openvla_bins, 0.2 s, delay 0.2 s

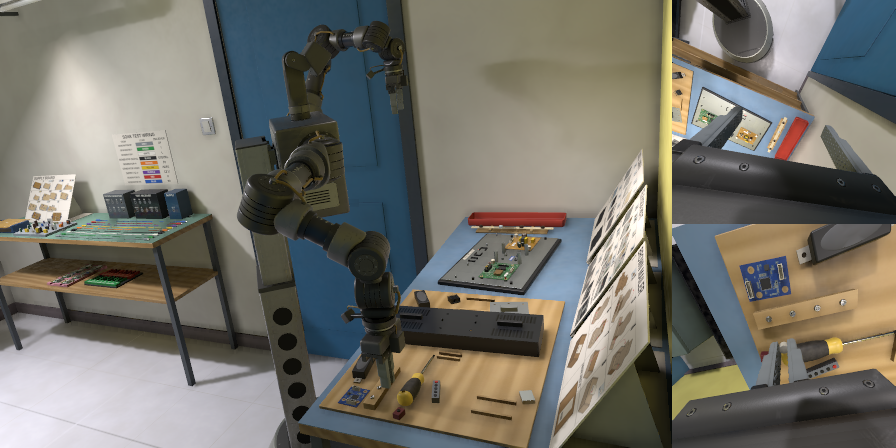R 109 330 1165, 15 94 29, 46 -33 83, 11. L 225 -422 2001, 14 94 30, 28 -33 90, 110. Base. Camera 738, -15 -94 -30

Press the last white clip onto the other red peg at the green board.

156 112 157 125 105 122 0 128 128 128 128 128 128 255 128 128 128
